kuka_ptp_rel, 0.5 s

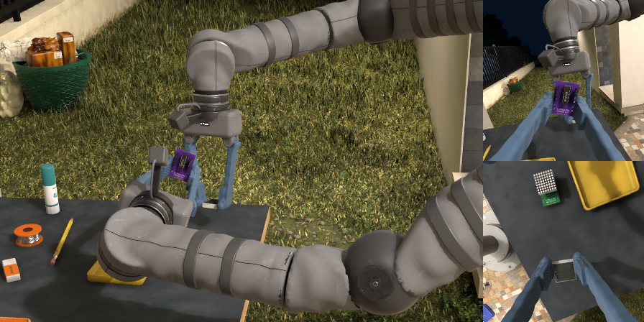R joints 77 32 -85 73 -121 94 -65, 631 -178 865, 0 17 -99, 97 -24 -4, 31. L joints 46 2 -17 49 131 -95 -78, 652 -58 966, 0 -100 0, -94 0 -34, 26. Camera 318 1088 1461, 18 -91 -37, -98 -19 -3

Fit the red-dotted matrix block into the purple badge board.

R: PTP_REL {A1 -11.26, A2 7.04, A3 19.49, A4 -5.47, A5 28.15, A6 -2.08, A7 -35.38}
R: GRIP(0.0)
L: GRIP(0.0)
